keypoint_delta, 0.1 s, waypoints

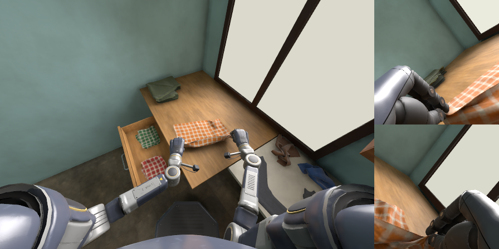R 282 651 429, 0 78 63, 0 -63 78, 0, tips 13 43 123, 22 51 126, 4 46 125, -13 47 122, -27 49 109. L -32 652 372, 5 78 63, -6 63 -78, 0, tips 15 -43 124, 24 -47 125, 6 -43 123, -10 -43 56, -22 -42 51. Base. Head 0 52. Camera 1507, 0 79 62, 100 0 0

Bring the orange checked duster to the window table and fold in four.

R504516483498499502498499501t506535480i496476488m501491494r500500500l500500500 L502515484500500499500500499t505465480i493517491m498514490r500500500l501502501 B500501500 E501502
